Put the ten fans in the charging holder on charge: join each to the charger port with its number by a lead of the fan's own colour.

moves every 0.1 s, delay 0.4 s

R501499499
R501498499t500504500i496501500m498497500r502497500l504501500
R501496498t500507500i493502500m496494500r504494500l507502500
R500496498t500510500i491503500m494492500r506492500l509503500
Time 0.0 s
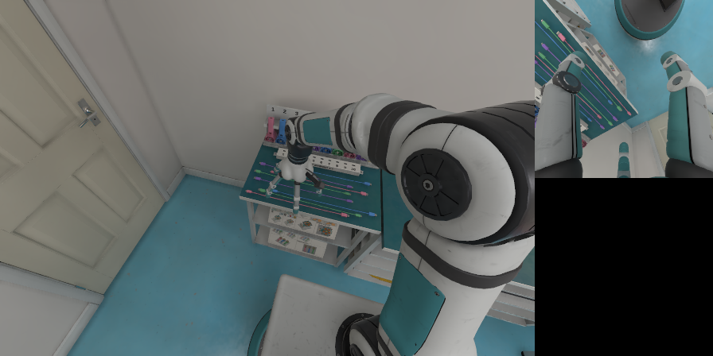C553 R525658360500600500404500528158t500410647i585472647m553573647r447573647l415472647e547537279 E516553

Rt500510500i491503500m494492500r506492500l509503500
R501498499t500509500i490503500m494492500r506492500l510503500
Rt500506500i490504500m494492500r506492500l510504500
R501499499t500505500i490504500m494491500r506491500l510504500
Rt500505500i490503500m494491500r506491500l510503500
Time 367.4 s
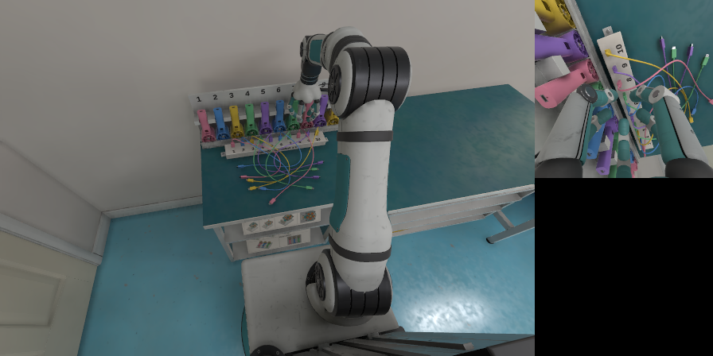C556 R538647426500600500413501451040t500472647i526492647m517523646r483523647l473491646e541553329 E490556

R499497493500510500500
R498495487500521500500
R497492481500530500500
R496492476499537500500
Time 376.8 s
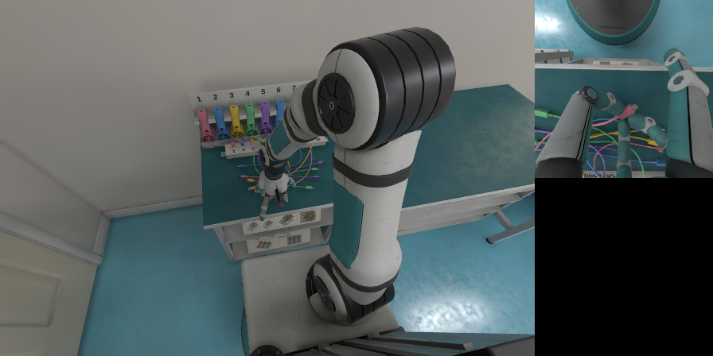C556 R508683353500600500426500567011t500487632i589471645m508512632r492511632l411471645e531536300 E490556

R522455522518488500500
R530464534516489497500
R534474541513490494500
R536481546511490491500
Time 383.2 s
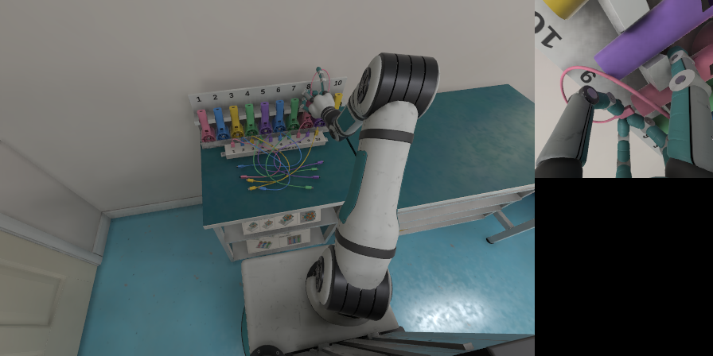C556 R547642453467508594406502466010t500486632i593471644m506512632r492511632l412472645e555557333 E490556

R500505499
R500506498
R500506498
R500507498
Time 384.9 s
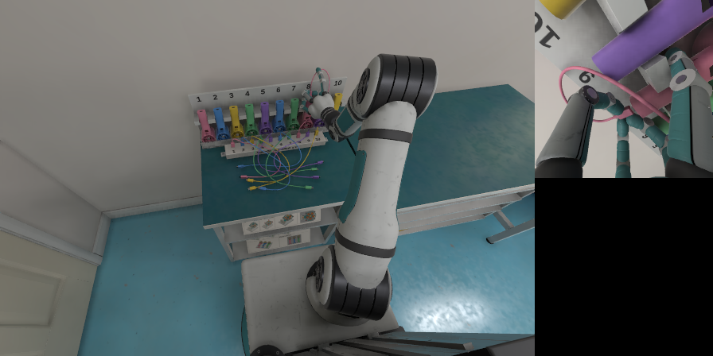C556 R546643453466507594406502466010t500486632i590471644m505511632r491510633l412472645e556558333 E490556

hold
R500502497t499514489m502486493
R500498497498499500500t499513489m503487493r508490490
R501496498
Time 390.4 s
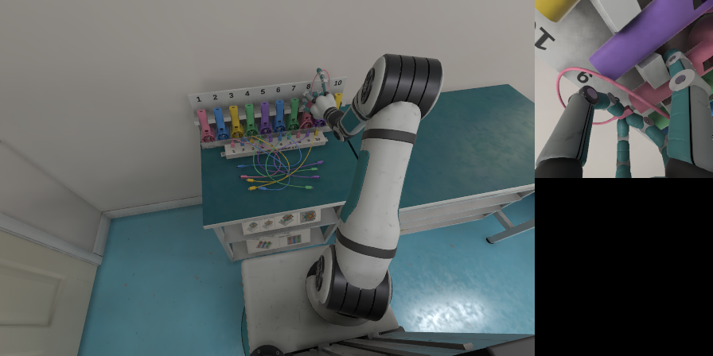C556 R546643452461508592408498461009t500487631i589471645m506510632r491510632l412472645e557558333 E490556

hold
R500497499
hold
hold
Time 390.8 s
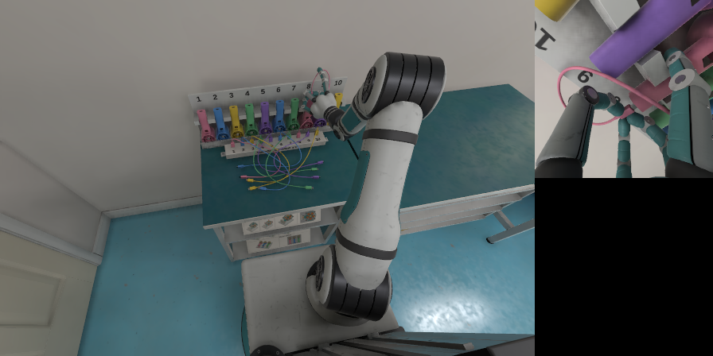C556 R546642451461509592408496462009t500487631i590470644m507510632r493511632l412472645e557556331 E490556

R499499502502500498500
R497501505504500497500
R497502504503500498500
R499502502
R500501499500496500500
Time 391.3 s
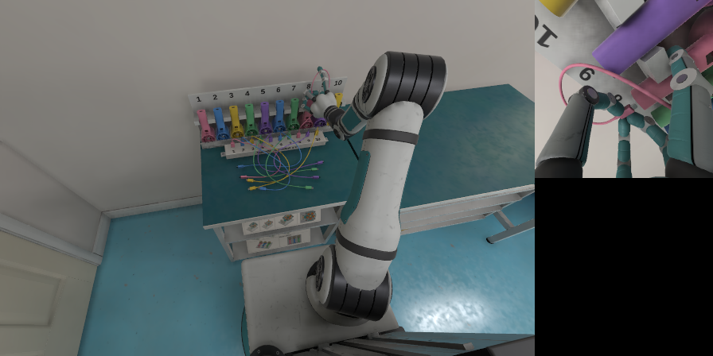C556 R546641451461509592408495462009t500487631i592470643m507510632r493511632l412472645e557556331 E490556

R501501498500492500500
R501501497501494500500
R501500497501499500500
R502500498500508500500
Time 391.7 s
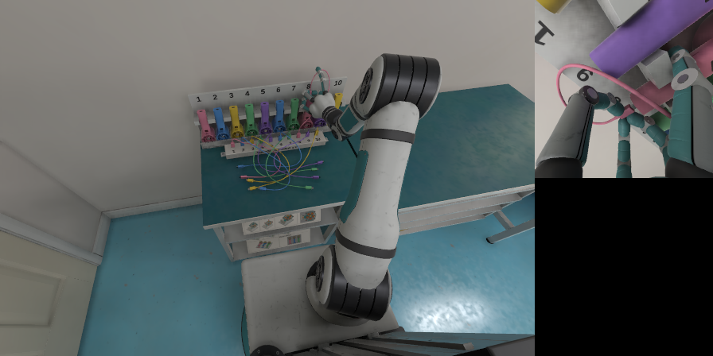C556 R546642452462507592408499462009t500487631i593471643m507510632r493511632l412472645e557558333 E490556

R503500499500515499500
R502500500500512499500
R501500501500504500500
R502500501500496500500
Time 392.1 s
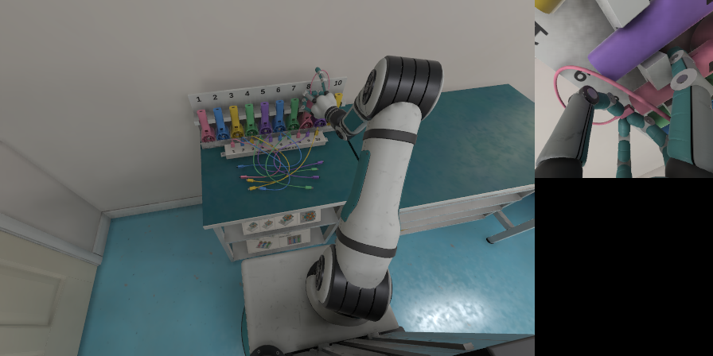C556 R546642452456506589410499456009t500487631i592471644m507510632r493511632l412472645e558559333 E490556

R502500501500492500500t499510494m497489491r504490492
R501500500
R500500498500498500500
hold
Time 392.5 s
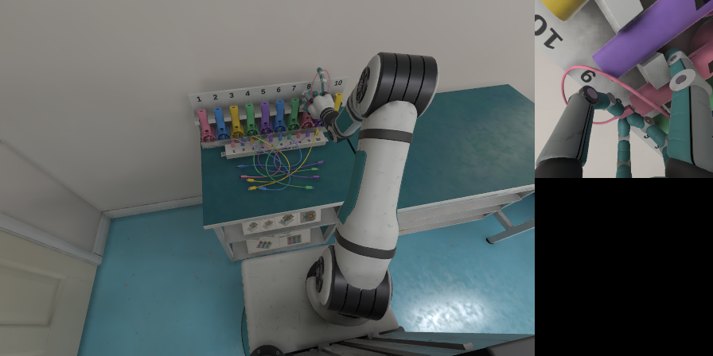C556 R547642452469507595405500469009t500487631i590471644m507510632r493511632l412472645e555557332 E490556

hold
hold
R499501498t499511492m496488490r505489491
R499503498t499512492
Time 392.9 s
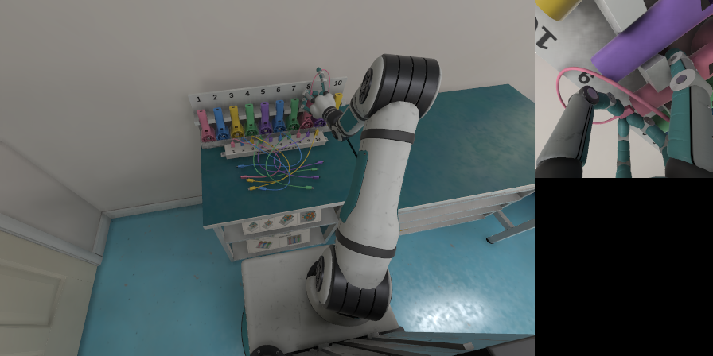C556 R546642452463507592407500462009t500487632i590471644m506511632r492510632l412472645e557558333 E490556

R499504498t499512491r506489490
R500505498t499512492
R500505498
R500505497
R500505497
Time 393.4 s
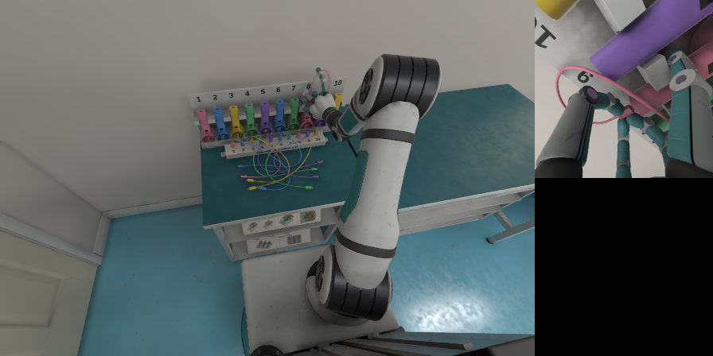C556 R546643452462507592407500462009t500487632i590471644m506511632r492510632l412472645e557558333 E490556

R500505498
R500505498
hold
R499505497t499512491m499487490
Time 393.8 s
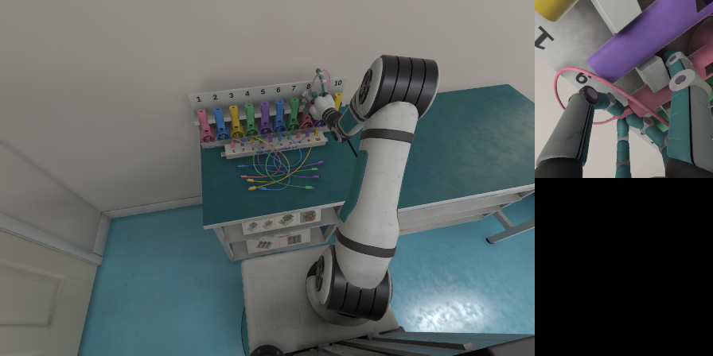C556 R546643452462506592407500462009t500487632i589471645m505511632r491510632l412472645e557559334 E490556

Rt499512491
Rt499512491r508490489
R500506497t499512492r508490490
Rt499512492
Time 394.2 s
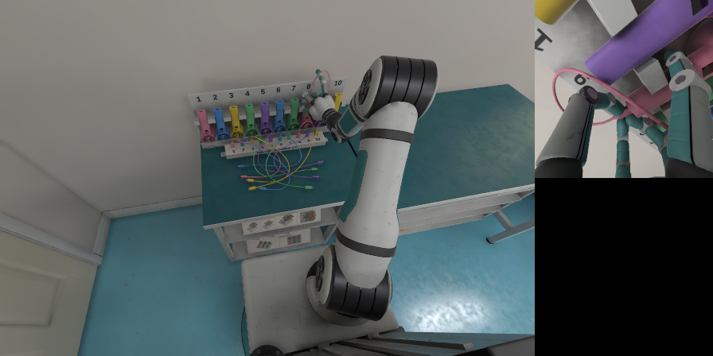C556 R546644452462506592407500462009t500487632i589471645m505511632r491510632l412472645e557559334 E490556

Rt499512491
Rt499512491
Rt498512491m500487491
Rt498512491
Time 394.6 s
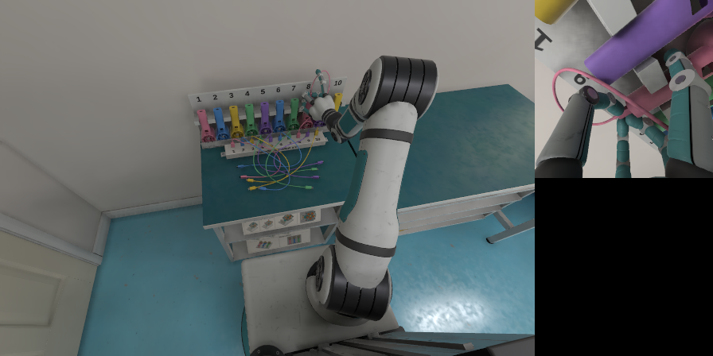C556 R546644452462506592407500462009t500487632i589471645m505511632r491510632l412472645e557559334 E490556

Rt498512491
Rt498512491
R500504497t498512491
R500499497t498512491
R500497498t499506496m499494496r504494495
R500497498t500499500m499500500r499500500
R500497498m499501500
R500497499m500501500r498501500
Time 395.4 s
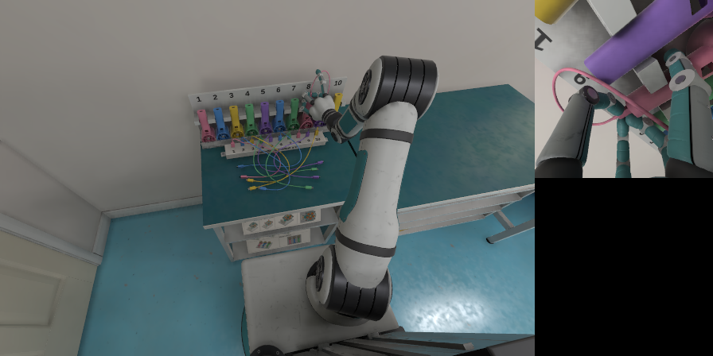C556 R546644452462506592407500462009t500487632i589471645m505511632r491510632l412472645e557559334 E490556

R500496499t500500499
R500496497t500499499i502500499m501502499r499501499l498499499
R501494493t500495500i503499499m503505500r497504500l497499499
R502490488t500491500i506498497m507507500r496507500l487496493
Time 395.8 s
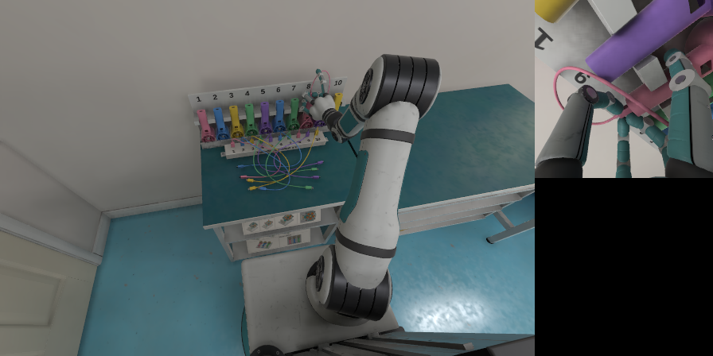C556 R546644451462507592407500462011t500485633i589471645m505511632r491511633l412472645e557558333 E490556

R503483483i516495490m507507501r496507501l484495491
R505476477i516495490l485495490
R506469472i515495489l489496491
R507463469i509497493m502501500l493497493
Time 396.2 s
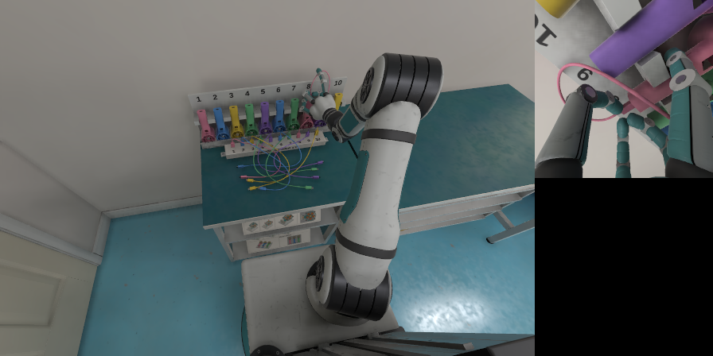C556 R546642450462507592407500462015t500483632i591471644m506513632r489512632l410471645e557557332 E490556

R506463469r500501500l494498495
R506467470i504499496m501500500
R504477478i503499497
R502489490
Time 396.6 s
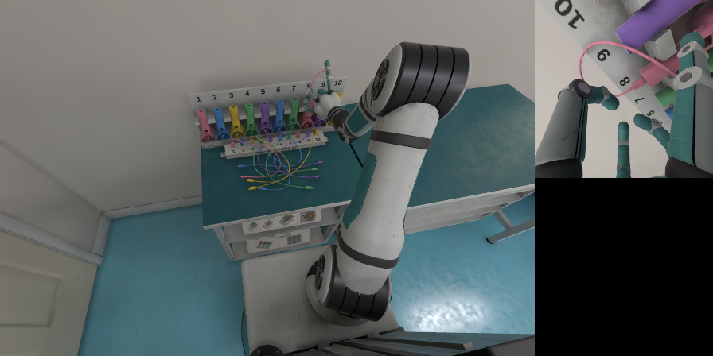C556 R548632441462507592407500462031t500476632i608465633m513520633r486519633l393466635e556548321 E490556

Ri503499497
hold
hold
hold
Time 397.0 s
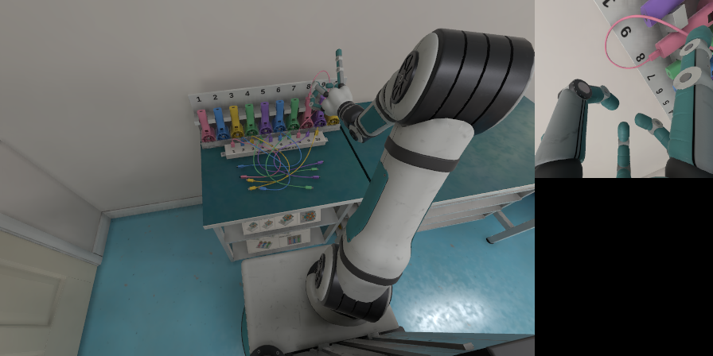C556 R550619429462507592407500462032t500476632i611464631m514520632r486519633l387463629e554538306 E490556

R500502490493505504500t500501500i501499499m499499500r501498499
R498506479485512508500t500505500m497496500r503496499
R496509468478519512500r503496500
R495514462473523517500t500504500i501500499m498496500
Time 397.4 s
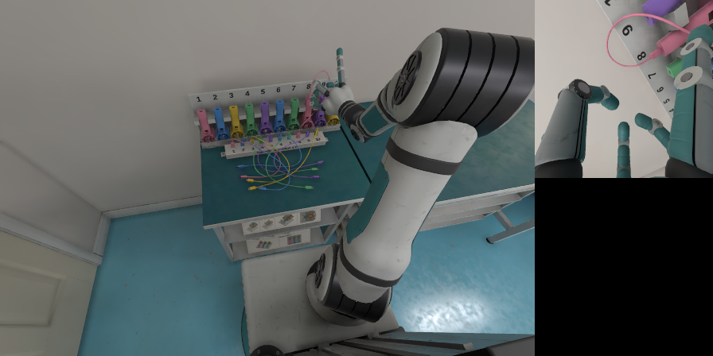C556 R550618429462507592407500462033t500476632i612464630m514520632r486520633l387463629e554538305 E490556

R495515459472524520500t500502499i500501500m498497499r502498499
R496516460473524521500t500500501i500500499m499499500r501499500
R497515463477523522500t500501499i501500499m499499499r501498499
R498513467481522522500t500499501m500500501r500500501
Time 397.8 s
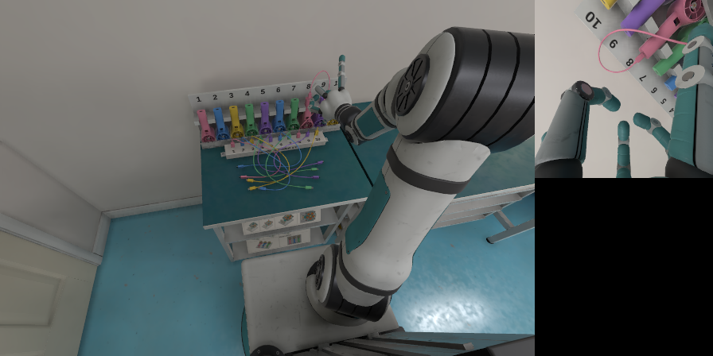C556 R550622421476523594404483480025t500479632i612463630m512517633r488517632l387464629e549533293 E490556

R499510475486518517500t500501500i502499498
R499507484490512510500t500500501i504499496
R499505491493508505500
hold
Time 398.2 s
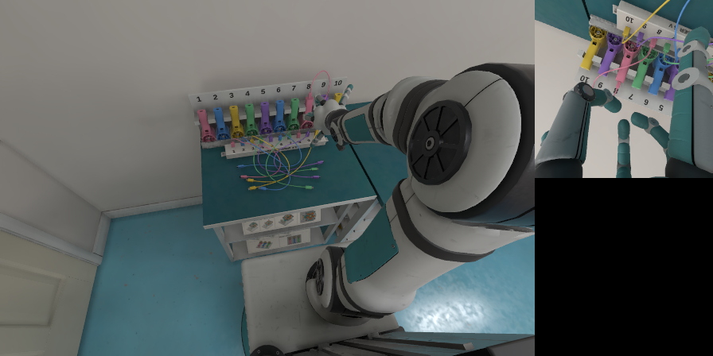C556 R549629404496554584415453526021t500481632i610464632m511515632r489515632l387464629e544530274 E490556

hold
R500500500i502499497
hold
hold
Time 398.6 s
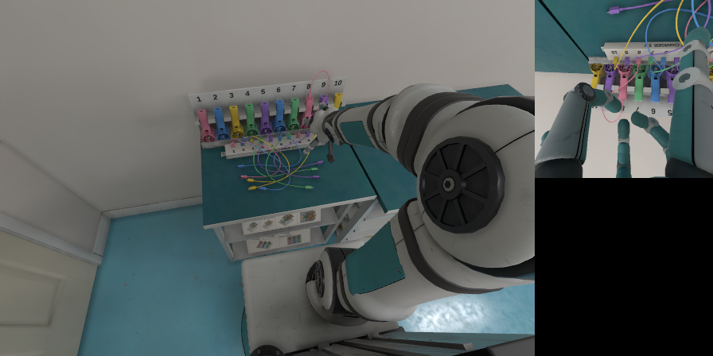C556 R548633395502566575433446550021t500481633i610464632m511515633r489515633l387464629e543530267 E490556

R500503493495506502500i502499498
R500507487490512505500i502499498
R500506487490511507500
R500505490491509508500
R500505491491508508500i504499496
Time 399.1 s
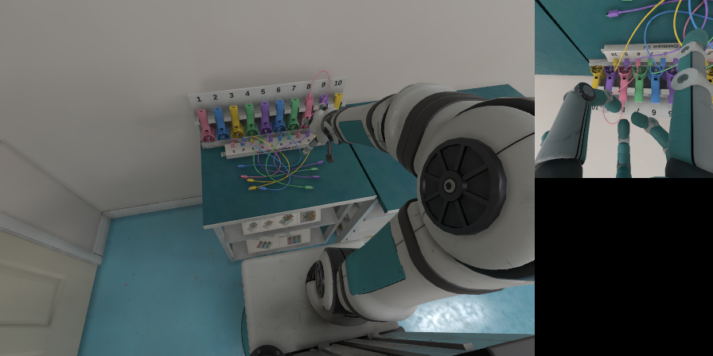C556 R548633395502567574433446551021t500481633i609465633m511515633r489515633l387464629e543530267 E490556

R499505491491507508500
R500504491491507508500i503499498
R500505490491509506500
R499507488489512502500i504499496
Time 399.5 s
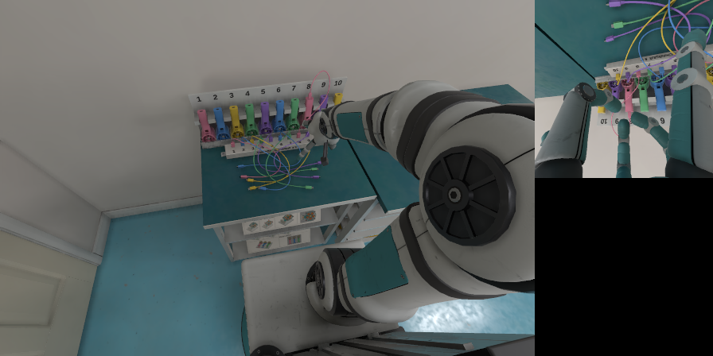C556 R548636390506577563448449568021t500481633i608465633m511515633r489515633l387464629e543530266 E490556

R498510483485518502500
R499514477479525507500
R500523472475529512500
R500534471474530513500
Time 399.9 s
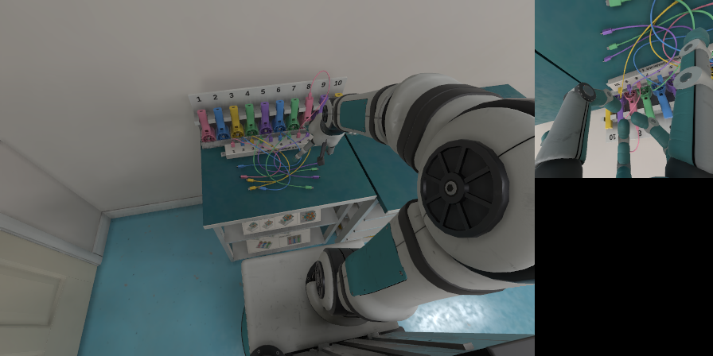C556 R547639385504586551462454580021t500481633i610464632m511515633r489515633l387464629e543530268 E490556

R499546475479523510500
R500555483489512505500
R501552489496504502500
R500539492
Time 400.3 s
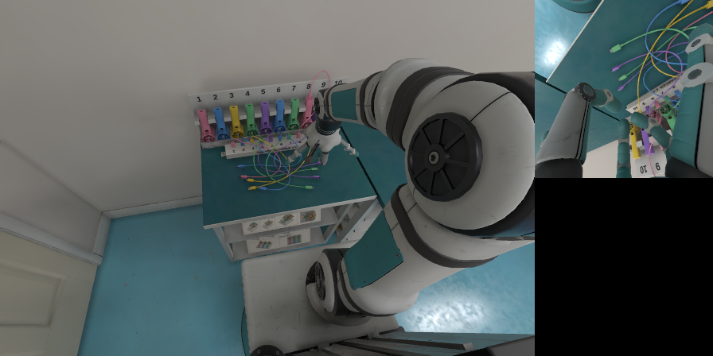C556 R547646374508597521498479598021t500481633i612464629m511515633r489515633l387464629e543530276 E490556

R500522495
R500508497
R501501499
hold
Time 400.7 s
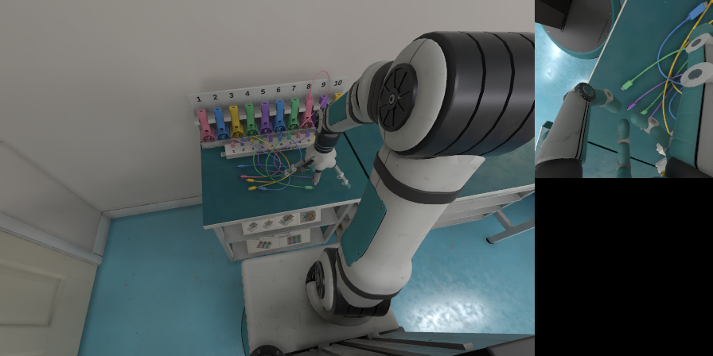C556 R546669366501600500521500598021t500481633i612464629m511515633r489515633l387464629e544533294 E490556

hold
hold
hold
R498506502500498500500
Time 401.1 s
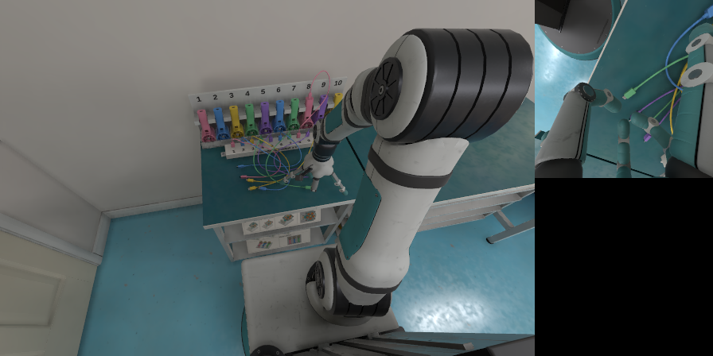C556 R546675365501600500521500598021t500481633i612464629m511515633r489515633l387464629e544534299 E490556

R495514504500496500500
R493522506500494500500
R493526506500493501500
R496524504500495501500
R499519501
R500513499
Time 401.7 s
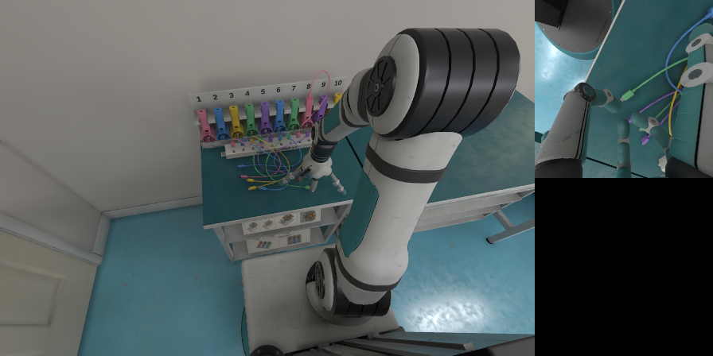C556 R545678366501600500518500598021t500481633i612464629m511515633r489515633l387464629e544536302 E490556

R501509499t500502500m499498500r501498500
R501505499t500505500m497495500r503496500
R501502499t500505500r503496500
Rt500505500m497496500r503496500
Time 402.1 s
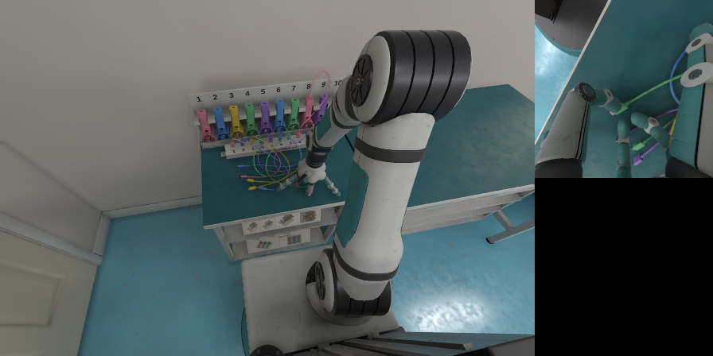C556 R543688368500600500511500599021t500481633i612464629m511515633r489515633l387464629e543540312 E490556

R500502498t500501500m499500500r501500500
Rt500502498i499500501m498499498r501499498
Rt500504497i496501504m498497497r502497497l503501503
Rt500505496i494502505m497496496r503496496l507502506
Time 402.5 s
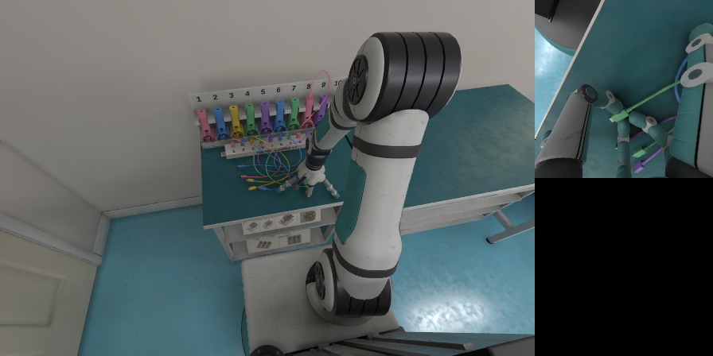C556 R543691368500600500511500599013t500485633i612464629m509512633r491512633l387464629e543542314 E490556

Ri494502505m498496497r503496497l508502506
R501499498i494502505m498496498l507502506
R501496499t500504498i494502505
R501490499
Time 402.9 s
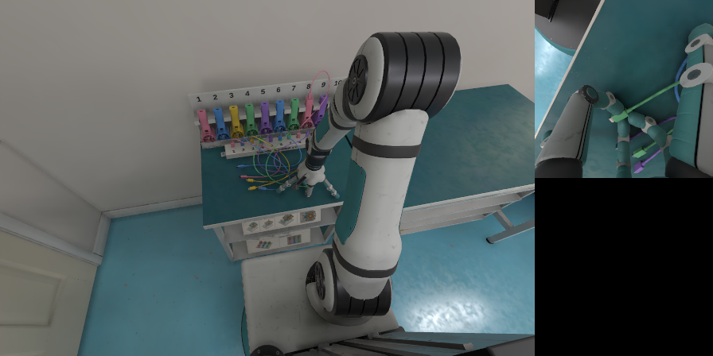C556 R542691368500600500511500599012t500486632i612464630m508511632r491512632l388464630e543542314 E490556

R500485499i494502505l507502505
R500482499t500504497i494502504r501496498
R501483499i494502504m498496497
R501489499500499500500i496501502l504501502
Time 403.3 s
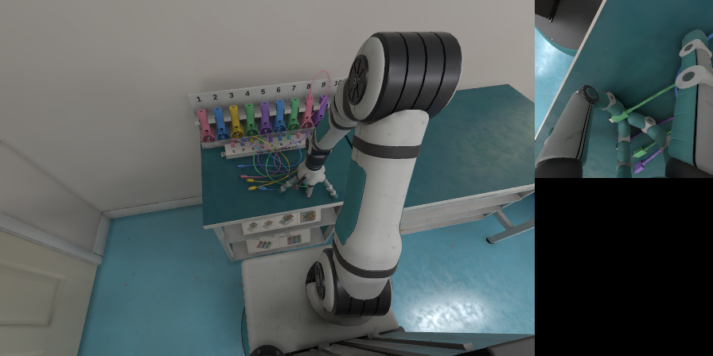C556 R543690368500600500511500599011t500486632i607466635m508511632r492512632l393465635e543541314 E490556

Ri496501502l504501502
Ri496501502l504502503
Ri495501503l505502503
Ri495501503l504501502
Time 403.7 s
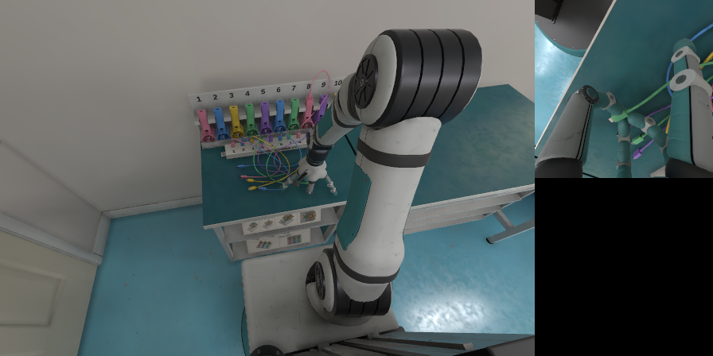C556 R543684368500600500511500599011t500486632i599468640m508511632r492511632l400468640e543538308 E490556

Ri496501502l501500500
Ri498501501l501500500
Rm499495497l502501501
R501497499501501500500t500506496m498494496r501495497
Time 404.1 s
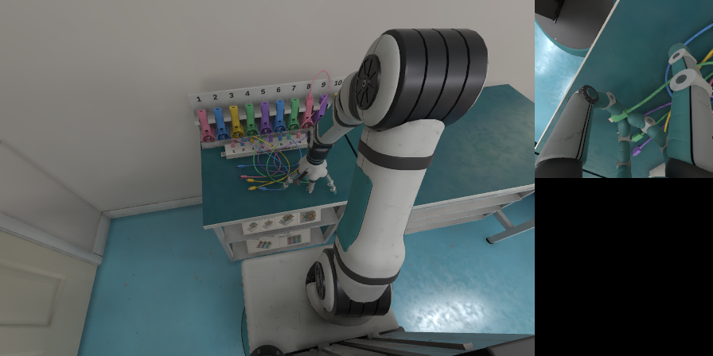C556 R542683368500600500510500600011t500486632i594469643m508511632r492511632l405469643e543538307 E490556

R500485499504505500500t500509493m496492494r503492494l501500500
R500470499508510501500t500511492m495491493r504491494l501500500
R500456498512515502500r504490493l501500500
R499448499516520503500i499500500
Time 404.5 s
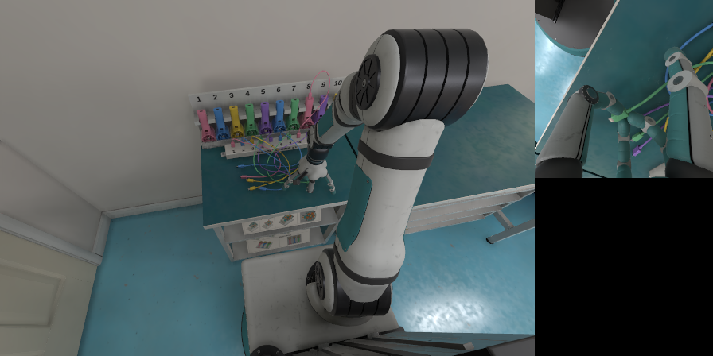C556 R543683368500600500510500599011t500486632i591470645m508511632r492511632l408470644e543538307 E490556

R495449506517527506500t500508494m497493495r502493495l502501501
R491456514517532510500t500509493m496493494r503492494
R488466521515534513500t500510492i499500500m496492494r503491494
R486474524512535516500t500511491m495491493r504490493
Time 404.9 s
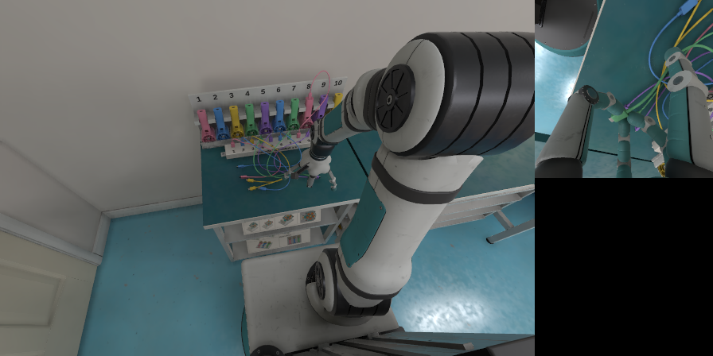C556 R542668368500599515528486595011t500486632i591471645m508510632r493511632l410471644e543533292 E490556

R486480529512534518500
R488484531513532519500
R494489524511521514500
R500494514508509507500
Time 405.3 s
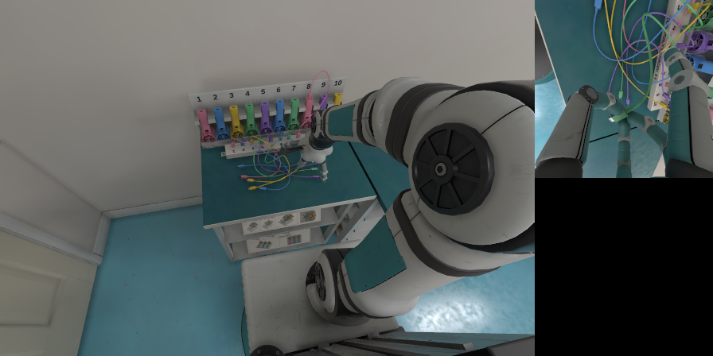C556 R538650376498592539572474565011t500486632i589471645m508510632r493511632l411471645e543530272 E490556

R503497508506504503500
R503497508505503502500
R503497508506502503500
R503497508506502503500
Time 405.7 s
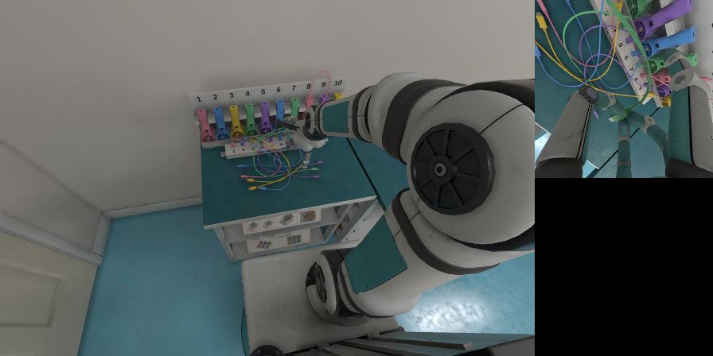C556 R533644387496584555595486529010t500486632i589471645m508510632r493511632l411471645e543530272 E490556

R503497508506503502500
R502497509506503502500
R503497508505503502500t500510492m496492494r502490494
R505497508505503502500t500508494m497493495r501492495
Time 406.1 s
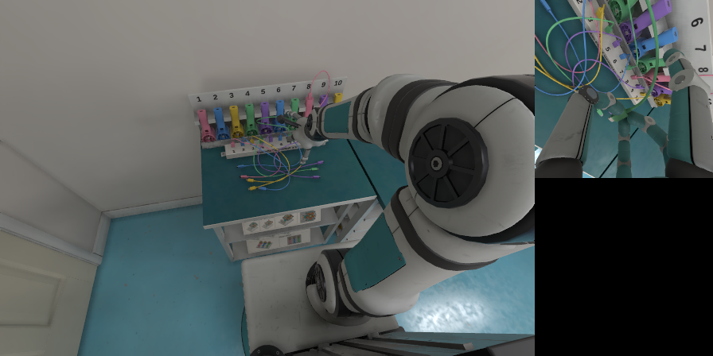C556 R534643391495579561596488524010t500486632i589471645m508510632r493511632l411471645e543530273 E490556

R504496509506503502500
R507496518513502502500m498493495
R513495532522500501500m495494495r504494495
R514496540527499501500t500509494
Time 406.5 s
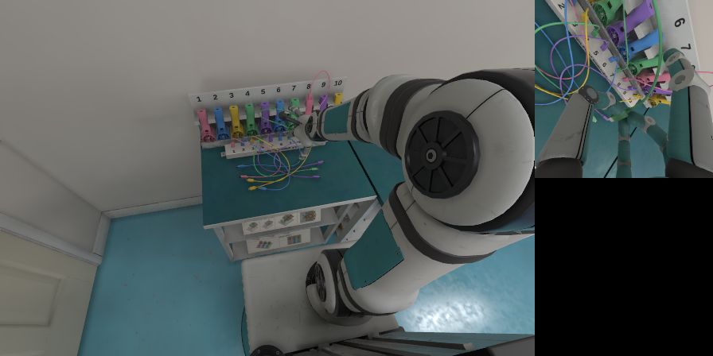C556 R535641396496573568598489518010t500486632i589471645m508510632r493511632l411471645e543530275 E490556

R510498543529499502500t500510493m494493494r505492494
R504500542529498504500t500511491m494491492r506491492l499500500
R495502541527497508500t500512491
R487504540525497512500
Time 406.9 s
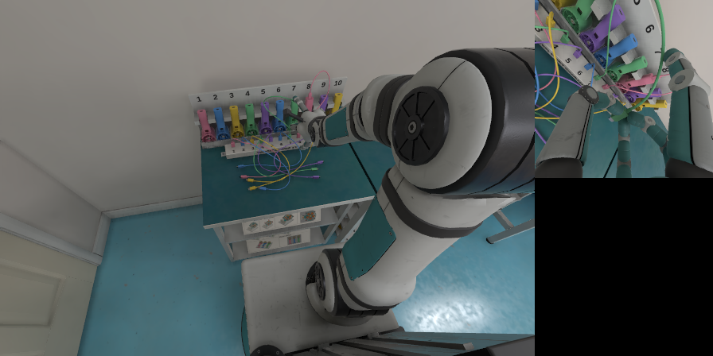C556 R539639407495554584598488513010t500486632i589471645m508510632r493511632l411471645e543530282 E490556

R486505535518497510500r505490492
R491504529509498505500
R496501518
R499500506
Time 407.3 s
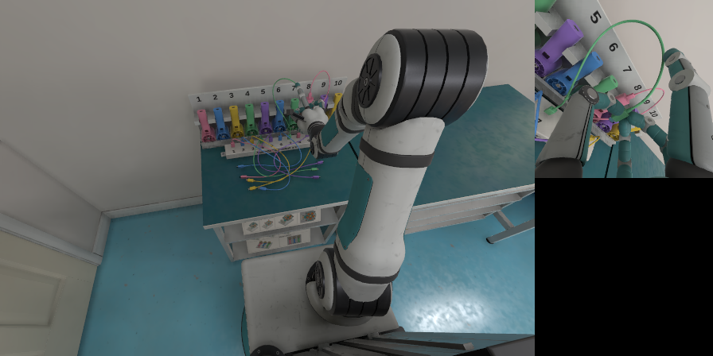C556 R538638426490516598599492512010t500487632i589471645m507511632r494511632l410471645e544539308 E490556

R500500500501500500500
hold
hold
hold
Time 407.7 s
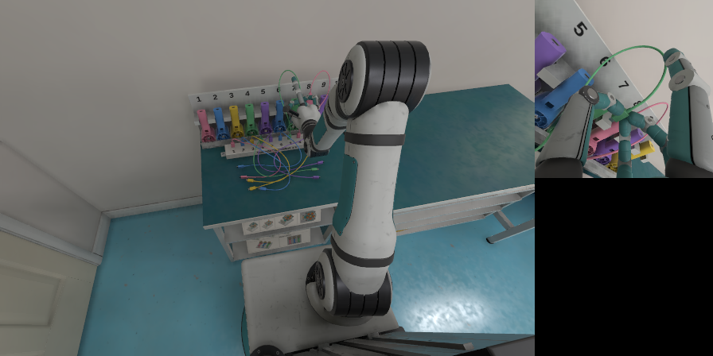C556 R535639436487504599599497513010t500487632i589471645m507511632r494512632l410471645e543548324 E490556

R501499501
R499499508501503500500
R497500516502505500500
R495501521
R496501522
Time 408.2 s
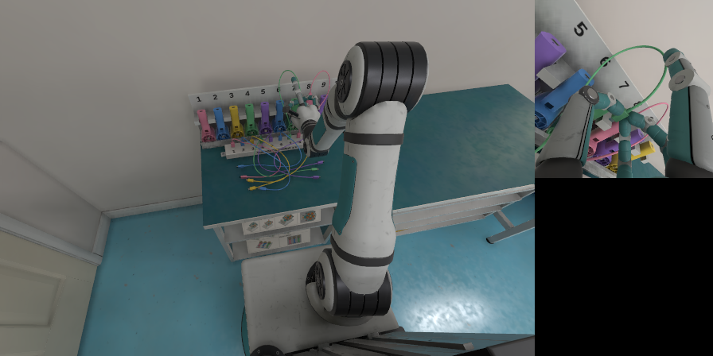C556 R535640437487503599599497513010t500487632i589471645m507511632r494512632l410471645e543549325 E490556

R497501518500501500500
R498501513
R499501508
R500502504
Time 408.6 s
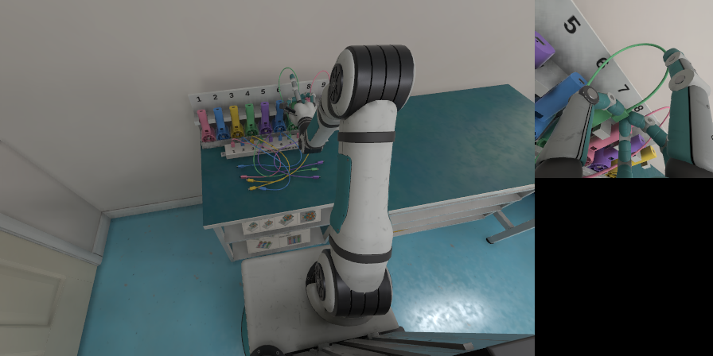C556 R533640443491501600600497509010t500487632i589471645m507511632r494512632l410471645e541552328 E490556

R500501502
R500501502
R501501501
R501501499
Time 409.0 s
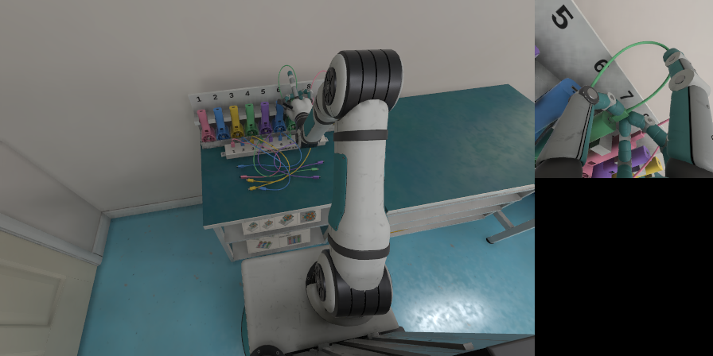C556 R532641449492502600600497508010t500487632i589471645m507511632r494511632l408471644e540555331 E490556

hold
R501501499
hold
hold
